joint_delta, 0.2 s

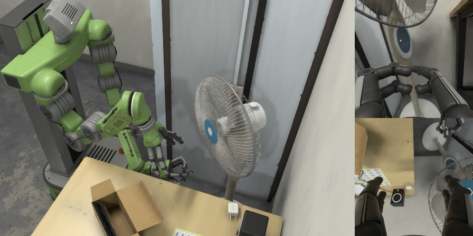R joints 13 38 86 21 118 158 13, 619 -296 913, 49 0 -87, 0 100 0, 126, tips 18 -74 147, 18 74 147, -18 74 147, -18 -74 147. L joints -47 12 21 47 60 70 -18, 635 -89 556, 98 19 8, 20 -96 -21, 0, tips 0 0 147, 18 -11 108, -18 -11 109, -18 11 109. Torso joints 322. Camera 926 -1044 1946, -24 65 -72, 94 35 0

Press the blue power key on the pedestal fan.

R500500500500500500500500 L531582483445515457508500i500500500m500500501r500499500
